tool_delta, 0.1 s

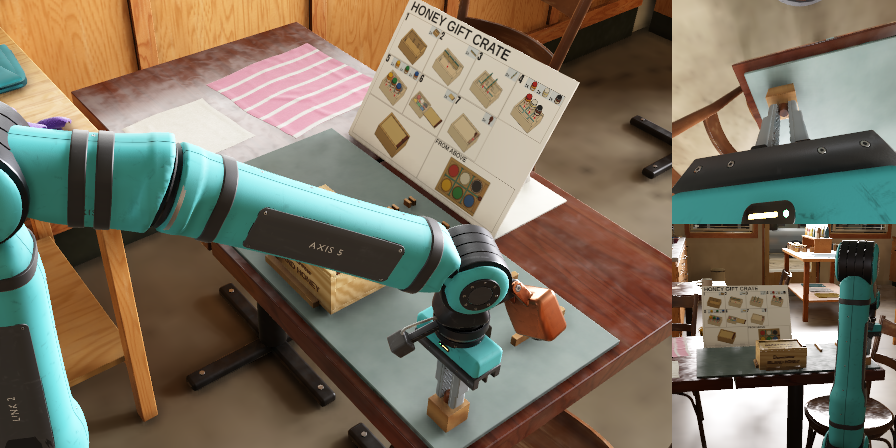R 160 875 720, 0 100 0, -60 0 80, 13. Camera 934, 0 63 78, 100 -1 0

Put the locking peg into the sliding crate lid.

R500500480500500500487
